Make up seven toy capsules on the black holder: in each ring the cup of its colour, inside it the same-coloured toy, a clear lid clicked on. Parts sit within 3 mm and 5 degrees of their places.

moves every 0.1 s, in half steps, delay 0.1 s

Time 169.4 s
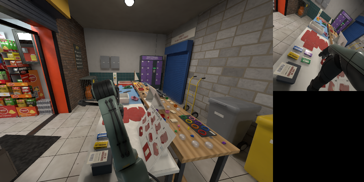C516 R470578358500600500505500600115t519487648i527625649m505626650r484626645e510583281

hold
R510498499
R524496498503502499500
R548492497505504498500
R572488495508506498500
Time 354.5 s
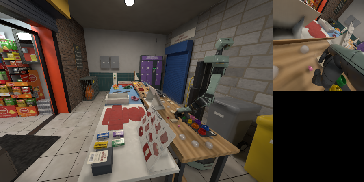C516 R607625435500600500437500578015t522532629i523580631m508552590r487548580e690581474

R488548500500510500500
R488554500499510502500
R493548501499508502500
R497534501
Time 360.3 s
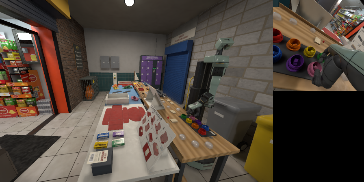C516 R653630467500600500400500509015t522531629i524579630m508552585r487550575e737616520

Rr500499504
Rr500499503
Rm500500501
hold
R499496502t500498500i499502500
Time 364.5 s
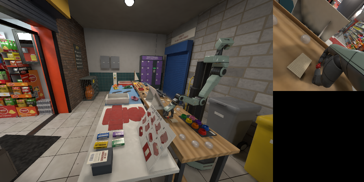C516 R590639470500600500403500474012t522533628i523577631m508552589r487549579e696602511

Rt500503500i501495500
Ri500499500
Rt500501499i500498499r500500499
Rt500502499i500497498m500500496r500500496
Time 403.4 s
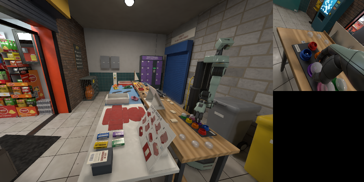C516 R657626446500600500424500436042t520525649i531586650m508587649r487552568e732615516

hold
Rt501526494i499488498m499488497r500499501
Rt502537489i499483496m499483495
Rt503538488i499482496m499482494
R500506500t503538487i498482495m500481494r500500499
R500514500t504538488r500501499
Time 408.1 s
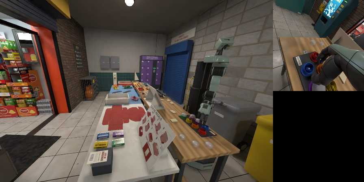C516 R655621424500600501429501429058t519518649i531594650m508595650r487548580e720609500

R468500406497488501500
R460500409497488501500
R450500413497490501500
R446500417497490501500
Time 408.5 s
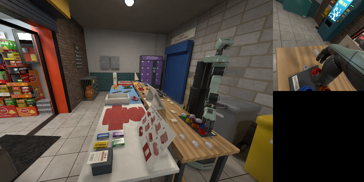C516 R648621403501600501436501423058t519518649i531594650m508595650r487548580e711601486

R448500425497490501500
R453498437496490503500
R464498454
R477500471499496502500
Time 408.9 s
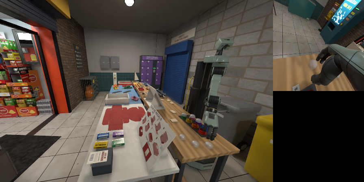C516 R638621387501600501442501419058t519518649i531594650m508595650r487548580e702591476

R489500487499498502500
hold
hold
hold
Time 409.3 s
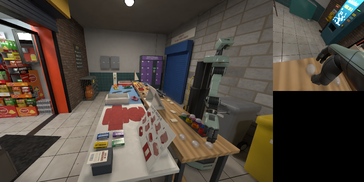C516 R636621384500600501443501418058t519518649i531594650m508595650r487548580e701589475

hold
R498516495
R499532490
R501544489
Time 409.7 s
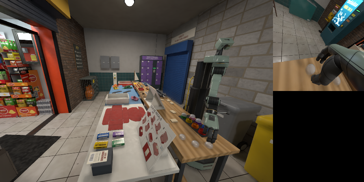C516 R635623384500600500443500418058t519518649i531594650m508595650r487548580e701589475

R501550489
R500544491
R500530496
R500514500
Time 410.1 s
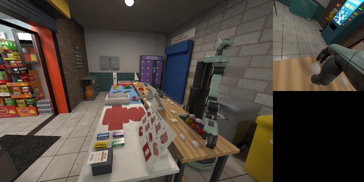C516 R635633382500600500443501418058t519518649i531594650m508595650r487548580e702590475

hold
hold
R500500500t500502500i500497500m500499500
Rt500506500i500494500m500495500
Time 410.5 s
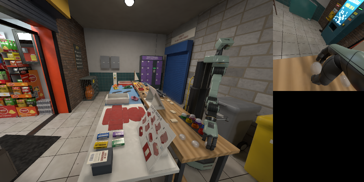C516 R635634382500600500443500418057t519518649i531594650m508595650r487548580e702590475

hold
Rt500505500i500494500m500495500
Rt500504500i500494500m500496500
Rt500499500i500498500m500496501
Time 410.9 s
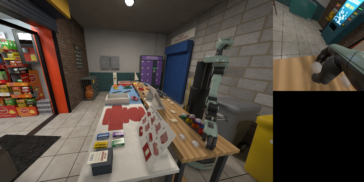C516 R635634382500600500443500418046t519523649i531588651m508589650r487548580e702590475

Rm500496500
Rm500495500
Rm500494500
Rt500505499i500496499m500499499
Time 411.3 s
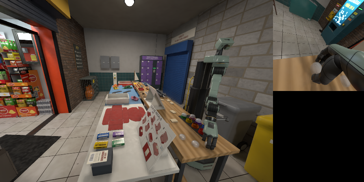C516 R635634382500600500443500418046t519520649i531587650m508584650r487548580e702590475

Rt501512499i499493499m500498499r500500497
Rt501518497i499491498m500495498r500500496
Rm500493498
Rt501516497i499490498m500492498r500500497
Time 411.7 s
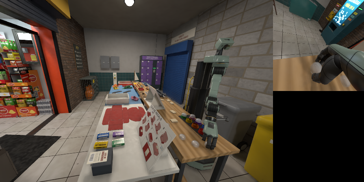C516 R635634382500600500443500418042t519524649i531585650m508584650r487548576e702590475

Rr500500497
Rr500500497
Rt501516497r500501497
R500496500r500501497
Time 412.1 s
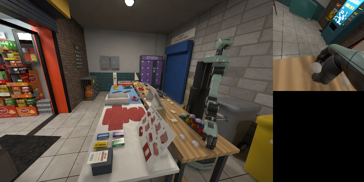C516 R635634382500600500443500418041t519524649i531584650m508584650r487549572e702590475

R500482500
R502462501r500501497
R508438514
R517426528
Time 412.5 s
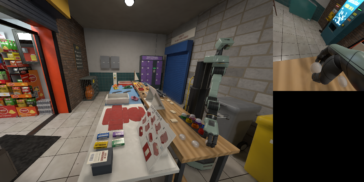C516 R636626383500600500443500418041t519524649i531584650m508584650r487550569e702590475

R532444553500504500500r500501498
R545470576
R551490588501504498500
R554498592502506497500
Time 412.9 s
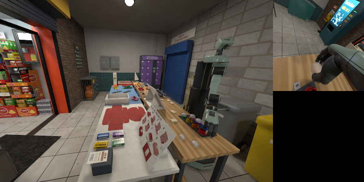C516 R645617398499600499440498420041t519524649i531584650m508584650r487551567e709599485

R555504595504506497500
R556504596503504499500
R553508589501504498500
R546514581502504497500
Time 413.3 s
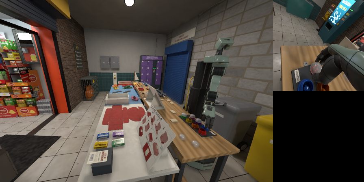C516 R656618418499600498437498422041t519524649i531584650m508584650r487551567e719609499

R531524554504504497500
R516530525
R505524507
Rt500514497i499492498m500494498r500501500
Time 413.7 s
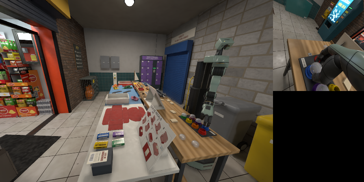C516 R660623426500600500436500424042t519523649i531585650m508584650r487551567e725612506

Rt500516497m500493498
Ri499491498
Rt501517497
R500506500
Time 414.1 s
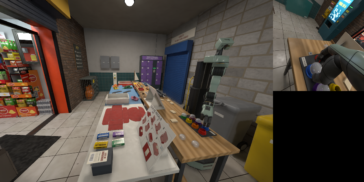C516 R660623426500600500436500423042t519523649i531585650m508584650r487552567e725612506

R500512500
R500514500
R502514501
R502510501
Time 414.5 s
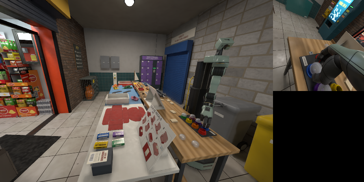C516 R660626426500600500436500423042t519523649i531585650m508584650r487552567e726612507

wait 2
Rt502521496i498489498m500491497r500500501
Rt504533492i498484496m499485495r500499501
Rt504539488i497480495m499482493
R500504500t505540488
